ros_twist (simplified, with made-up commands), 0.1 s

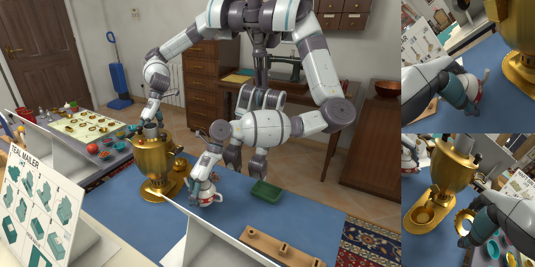R 602 -211 104, 0 1 -100, 99 16 1, 88, tips 22 5 154, 30 113 155, 5 112 154. L 697 167 10, 0 0 -100, -99 -16 0, 98, tips 22 1 155, 30 -119 157, 6 -115 155. Base. Camera 1222 633 662, -66 -57 -49, -64 77 -4

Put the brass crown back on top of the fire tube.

right_twist: {linear: {x: 0.011, y: 0.054, z: 0.229}, angular: {x: 0.00, y: 0.00, z: 0.00}}
right_gripper: {position: 0.073}
right_thumb: {thumb_x: 0.000, thumb_y: 0.000, thumb_z: 0.000}
right_index: {index_x: 0.000, index_y: 0.000, index_z: 0.000}
right_middle: {middle_x: 0.000, middle_y: 0.000, middle_z: 0.000}
left_twist: {linear: {x: -0.126, y: 0.111, z: 0.149}, angular: {x: 0.00, y: 0.00, z: 0.00}}
left_gripper: {position: 0.083}
left_thumb: {thumb_x: 0.000, thumb_y: 0.000, thumb_z: 0.000}
left_index: {index_x: 0.000, index_y: 0.000, index_z: 0.000}
left_middle: {middle_x: 0.000, middle_y: 0.000, middle_z: 0.000}
cmd_vel: {linear: {x: 0.000, y: 0.000}, angular: {z: 0.00}}
